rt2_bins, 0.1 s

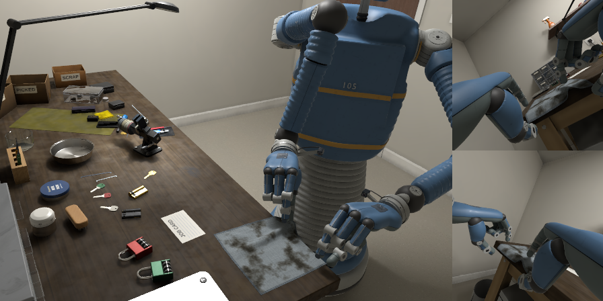R 793 -160 16, 64 15 -76, 77 -13 62, 38, tips 27 31 198, 27 119 200, 11 70 120, -18 64 107. L 923 -35 10, 55 -47 -69, -52 45 -73, 38, tips 27 -31 198, 26 -119 200, 11 -70 119, -18 -65 107. Camera 1769 -156 763, -85 -18 -49, -24 97 6

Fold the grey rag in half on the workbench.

0 131 125 124 128 125 128 193 128 128 128 128 128 128 128 128 128 128 128 128 131 125 125 128 128 128 193 128 128 128 128 128 128 128 128 128 128 128 128
